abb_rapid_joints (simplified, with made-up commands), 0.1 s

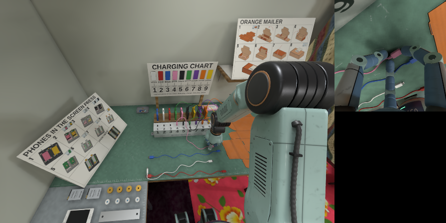R joints 12 28 117 -5 25 145, 398 -112 16, 0 -7 -100, -89 -45 3, 24, tips 0 -14 148, 28 16 147, -13 7 147. Torso joints 245. Base. Camera 54 201 695, 70 -8 -71, -12 -99 0
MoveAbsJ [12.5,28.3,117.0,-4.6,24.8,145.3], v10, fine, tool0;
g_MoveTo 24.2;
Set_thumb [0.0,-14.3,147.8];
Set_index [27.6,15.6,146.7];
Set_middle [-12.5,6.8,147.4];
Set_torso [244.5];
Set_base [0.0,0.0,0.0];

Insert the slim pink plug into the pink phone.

MoveAbsJ [12.8,28.6,116.9,-4.8,24.7,145.2], v20, fine, tool0;
g_MoveTo 2.3;
Set_thumb [0.0,-6.3,146.8];
Set_index [23.5,14.1,146.7];
Set_middle [-7.2,4.5,146.3];
Set_base [0.0,0.2,0.0];
